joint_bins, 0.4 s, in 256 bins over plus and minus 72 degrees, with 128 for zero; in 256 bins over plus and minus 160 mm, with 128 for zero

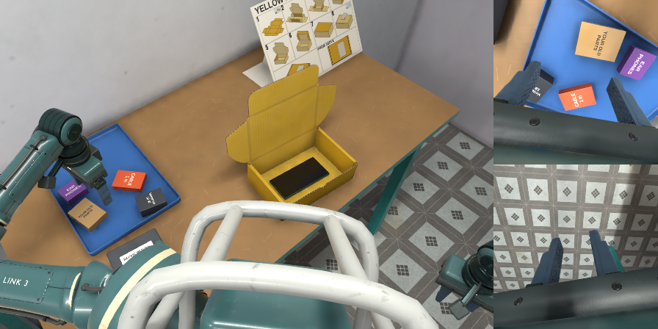R joints 104 48 -107 111 96 -80 60, 430 -194 95, 2 0 -100, -2 100 0, 35. L joints 95 121 -86 111 90 -100 -12, 192 581 128, -1 1 -100, 2 100 1, 86. Torso joints 364. Base. Camera -32 -23 879, 51 37 -78, 58 -82 -1

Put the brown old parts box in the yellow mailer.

128 128 128 128 128 128 128 82 129 134 116 120 123 140 116 200 129 128 128 128
